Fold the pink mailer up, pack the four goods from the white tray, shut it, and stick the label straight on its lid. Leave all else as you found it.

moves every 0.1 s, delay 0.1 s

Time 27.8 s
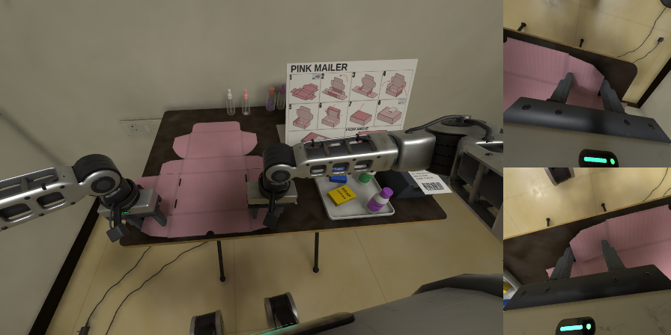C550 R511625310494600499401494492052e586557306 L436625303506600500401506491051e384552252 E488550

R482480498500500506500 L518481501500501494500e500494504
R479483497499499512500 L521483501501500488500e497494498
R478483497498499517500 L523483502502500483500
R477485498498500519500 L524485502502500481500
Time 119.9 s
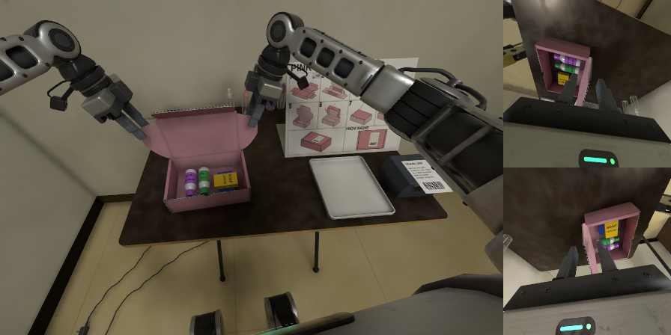C550 R501584360467594493516499401036e570546315 L432584348534594504482502598036e398534276 E488550

hold
hold
hold
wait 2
R500500499500501500500 L500500499500499500500
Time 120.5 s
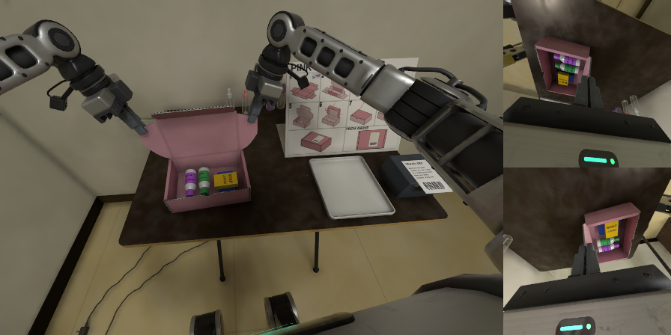C550 R501584361467594493516499401002e570546315 L432584348534594504482502598001e398534276 E488550

R500500497500507500500 L500500497500493500500
R500500494501514500500 L501501495500486501500
R500501493501517500500 L502501493500483501500
R500501493501518500500 L502501493500482501500e488495488
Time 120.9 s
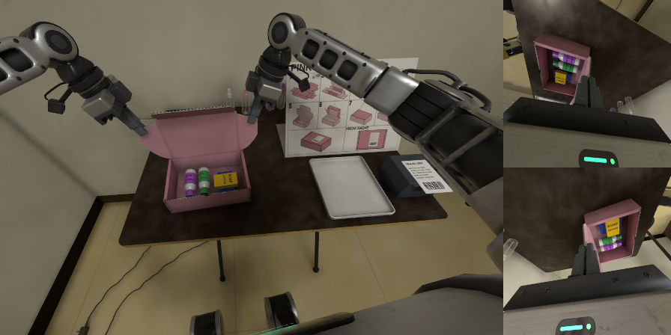C550 R502584359466594498506499400002e573547314 L432584347533594508472501596001e395534273 E488550

R500501493501518499500 L503502493500482501500
R499502493501517499500 L503502493500482501500
R499502492501517499500 L504502493500482501500
R498502492501518499500 L504503493500483501500
